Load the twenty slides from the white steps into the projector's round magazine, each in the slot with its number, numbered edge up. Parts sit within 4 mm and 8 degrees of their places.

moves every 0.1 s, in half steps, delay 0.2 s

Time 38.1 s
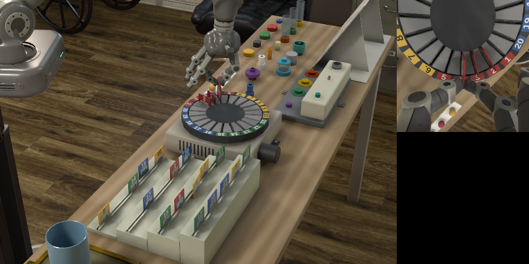C533 R513738696493600499402493482000t500489675i530602674m500510677r470595676e436614694

R503506501
R503510501498500501500
R500510500
R499510498
R499512498
R500512500
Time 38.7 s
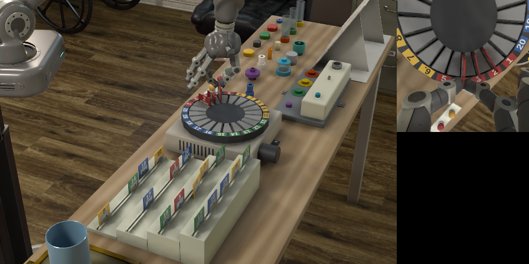C533 R513740697492600497402492482000t500489675i530602674m500510677r470595676e437616694

R500510500
R500510500
R499510498
R499510498
R500510500
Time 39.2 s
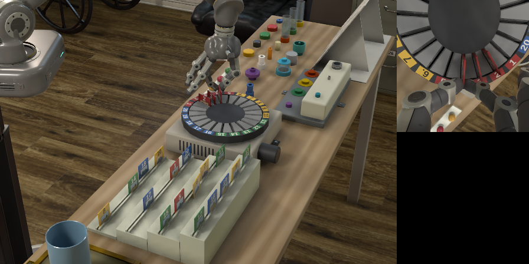C533 R513743696493600497402492482000t500489675i530602674m500510677r470595676e438618695

R500508500
hold
hold
hold
Rt500505498i500503498m500491496
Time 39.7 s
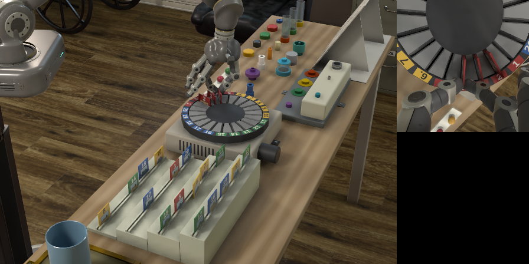C533 R513745696492600497402492482000t500489675i530602674m500510677r470595676e438619695

Rt500499500i500501500m500499500
Rt500498500m500501500
Rt500497500m500503500
hold
Rt500498500r500502499
Rt500498500i500510493r500513493
Ri500512492m500501500r500520489
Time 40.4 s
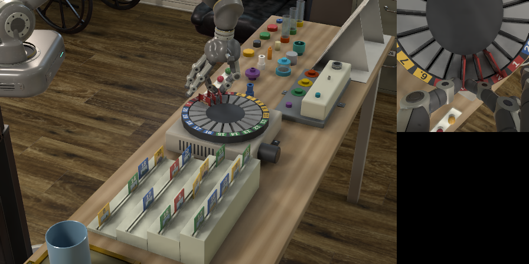C533 R513745696493600497402492482003t500486675i530602674m500513678r470595676e438619695

R500496500t500498500i500512492r500520488
R500492500i500512491r500516489
R502486499r500510492e500490491
R501478497i500506495r500507494
R497474484500502500500t500498500i500505495m500503500
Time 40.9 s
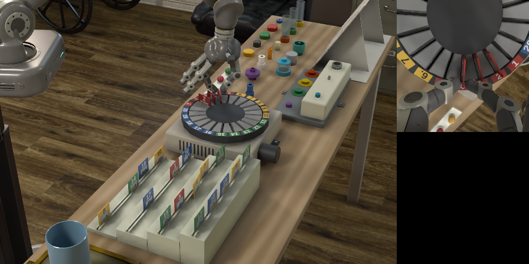C533 R513745696493600497402492482007t500484676i530616665m500514678r470617663e438618695

R490474458500504500500i500504496
R486478432500506500500i500504496
R482484410502510499500
R480488400501514497500
R479490398499516498500
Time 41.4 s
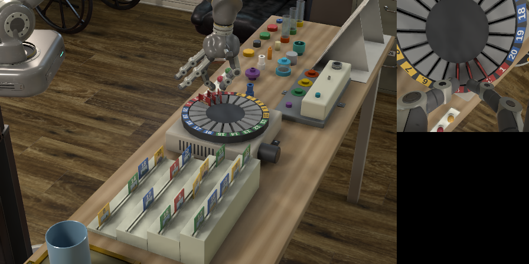C533 R512738688493600498401493485011t500482676i530620661m500516678r470624657e436612691

R477492399499516498500
R479496398499516498500i500505496
R478498396500516500500
R478498396500514500500
R478498396499514498500i500501499
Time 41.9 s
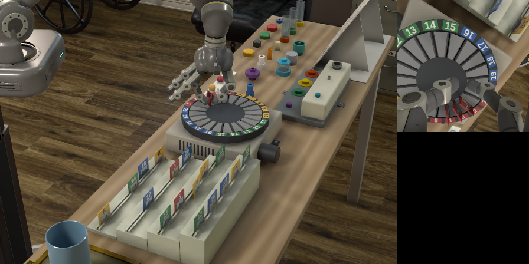C533 R506736660495600499400495499012t500482676i530622660m500517678r470624657e436604680

R477498399499516498500
R479500398499516498500
R479500398499516498500e512494449
R479502398499516498500e512496447
R477502397499514498500
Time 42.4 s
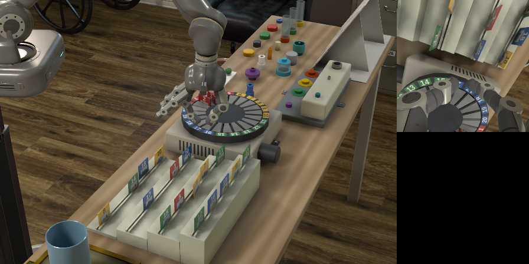C533 R500736631496600500401496514012t500482676i530625656m500517678r470624657e439601668

R477504399499514498500
R479504398499516498500
R479506398499516498500
R479506398499516498500
R480508400499514498500
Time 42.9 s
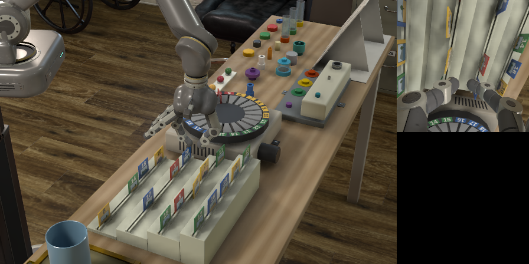C533 R494737605498600500404498527012t500482676i530625656m500517678r470624657e443601653

R479510402499514498500
R481512412499512498500
R486514428499508498500
R490516452
R496514476
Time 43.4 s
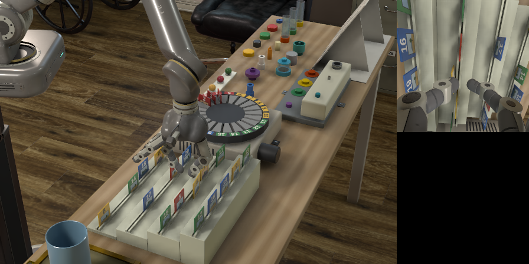C533 R488739575500600501409499541012t500482676i530625656m500517678r470624657e447606637

R498510490
R499504498
hold
hold
R500500500
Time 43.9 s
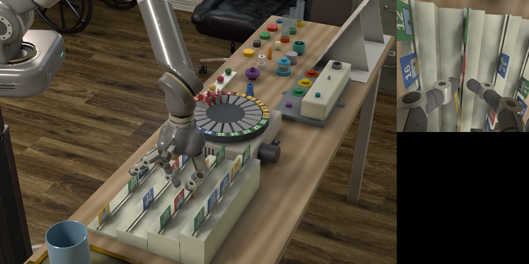C533 R487743567500600500409500543012t500482676i530625656m500517678r470624657e449609632

R500504500500502500500
R498514501
R498520501
R500522500
R500516500t500504500m500496500
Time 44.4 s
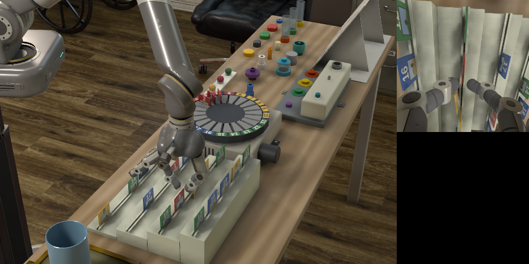C533 R487745568500600500410500543012t500482676i530625656m500517678r470624657e449610632

R500510500
Rt500504500m500496500
Rt500504500m500496500
Rt500504500m500496500
Rt500504500m500496500
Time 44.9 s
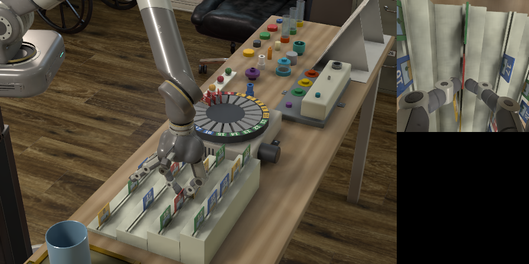C533 R487748567500600500410500543004t500485676i530625656m500513678r470624657e451612631

Rt500499500m500499500
R501492502t500504498i500497502m500493497r500498502
R501478502t500508496i500493506m500487493r500493506
R504466518t500511495i500493506m500483492
R512458547500498500500i500492506m500485493r500492506
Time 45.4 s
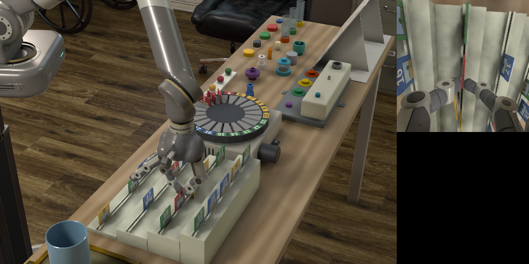C533 R487746568500600500410500543000t500487676i530623658m500510678r470623658e450612631

R520458574499496503500i500492506m500485493r500492506
R525464592499494503500i500492506r500492506
R526474600501492502500i500492505r500492505e479474557
R526478600501492502500i500492505r500492505e479478553
R527482602502492504500i500492505r500492505
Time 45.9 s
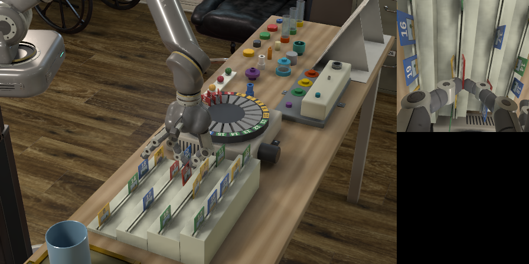C533 R491736586500600500408500540000t500488675i530612667m500509677r470611668e446604643

R529484605502492504500i500492505r500492505
R530486603501492502500i500492504r500493504
R529488601501492502500
R527490602501492502500
R528492604501492502500i500496501
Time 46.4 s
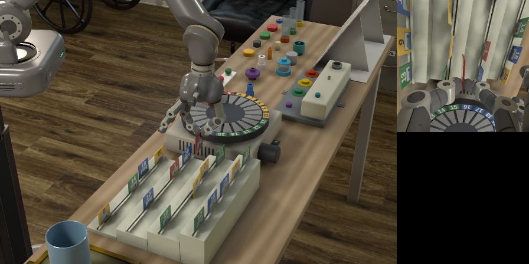C533 R499731614498600500406498533000t500488675i530599674m500509677r470600675e440600659

R529494605503492501500
R528496603503492501500
R527496602501492502500
R528496604501492502500
R530498603501492502500
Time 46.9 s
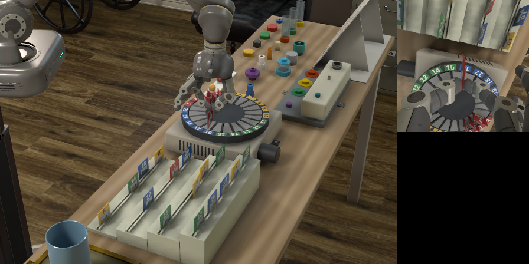C533 R507729643496600501403496526000t500488675i530594676m500509677r470599675e437601672

R527502602501492502500
R527504602503494501500
R528506604503494501500
R530510603501492502500
R528514599501492502500
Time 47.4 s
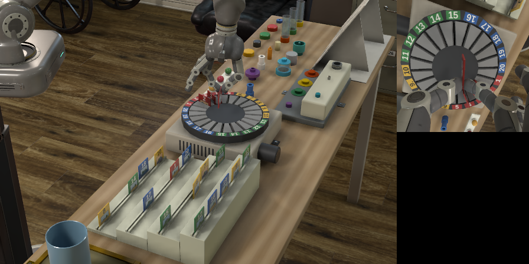C533 R514729669494600501402494519000t500488675i530594676m500509677r470599675e437606683

R523520586503494501500
R517528564502496499500
R512530538
R505526517
R500516504
